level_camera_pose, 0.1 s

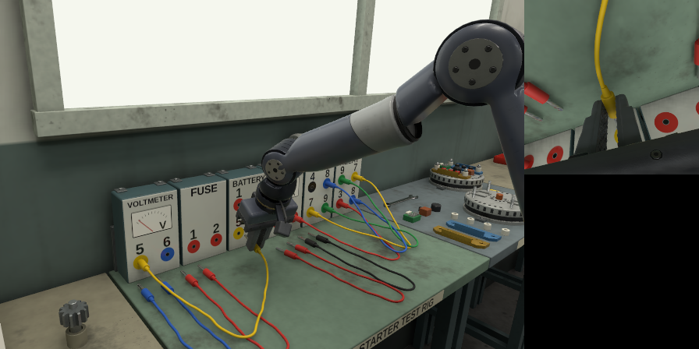R -4 375 764, -23 90 37, -85 0 -53, 13. Base. Camera 423, 1 28 96, 100 -3 0
R499594441477590537415500447013 B500500500

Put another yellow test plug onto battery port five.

R499594445474590535420500440000
